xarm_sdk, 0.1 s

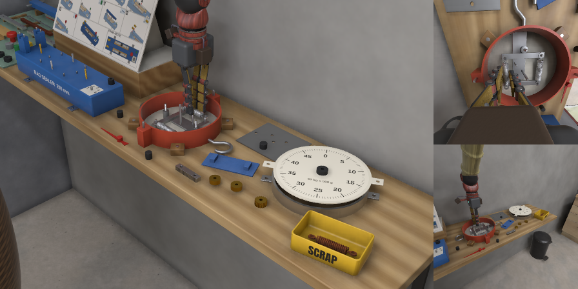R 724 -95 43, -1 1 -100, -98 18 1, 15. Camera -236 -845 723, 68 48 -55, 58 -82 0
arm.set_servo_cartesian([724.3, -94.8, 43.1, 179.5, 0.3, -100.3])
arm.set_gripper_position(97)

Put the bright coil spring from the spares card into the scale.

arm.set_servo_cartesian([724.1, -95.3, 37.9, 179.6, 0.2, -100.3])
arm.set_gripper_position(65)
